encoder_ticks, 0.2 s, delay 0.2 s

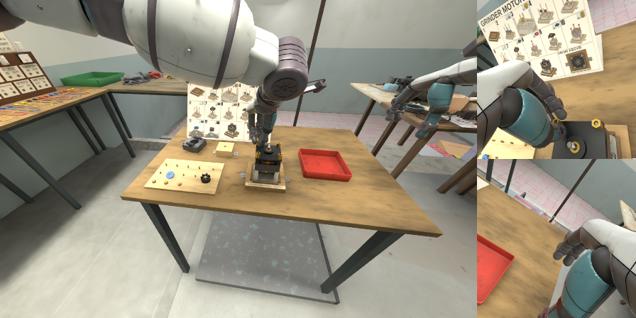R joints -12 105 64 108 83 -71 37, 727 -450 218, -1 0 -100, 100 -5 -1, 90, tips 22 3 153, 34 113 155, 9 113 154. L joints 158 21 -113 110 79 -82 113, 728 -31 142, 0 -2 -100, -90 -43 1, 5, tips 21 -45 154, 34 -71 155, 9 -71 155. Torso joints 277. Base. Head 4 38. Camera 265 5 419, 79 6 -61, 7 -100 0
1908,3244,2776,3280,2988,1246,2469,90,22,3,153,34,113,155,9,113,154,3846,2286,758,3297,2951,1114,3333,5,21,-45,154,34,-71,155,9,-71,155,277,0,0,2048,2097,2479

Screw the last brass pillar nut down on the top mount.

1908,3244,2776,3279,2989,1246,2469,90,22,3,153,34,114,155,9,113,154,3835,2283,768,3293,2946,1091,3332,0,22,-53,151,33,-66,153,9,-67,154,277,0,0,2048,2096,2479
